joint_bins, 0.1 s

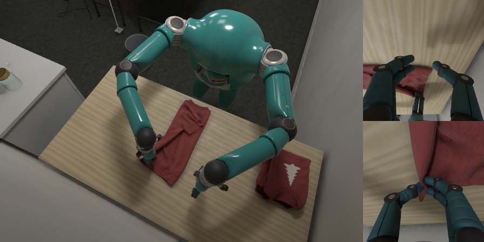R joints 119 42 -80 66 88 -92 -23, 639 -119 38, 5 -14 -99, 30 95 -12, 0, tips 0 -7 143, 12 8 145, -12 8 145. L joints 118 49 -68 61 -83 92 37, 660 140 105, 3 -15 -99, 100 -2 3, 37, tips 0 28 145, 12 -26 146, -12 -26 147. Torso joints 338. Base. Camera 823 135 950, -41 -18 -90, -43 90 1

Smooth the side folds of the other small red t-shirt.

131 122 125 122 126 124 124 0 128 128 128 128 128 128 128 128 128 128 128 128 128 128 128 128 74 128 128 128 128 128 128 128 128 128 128 128 128 128
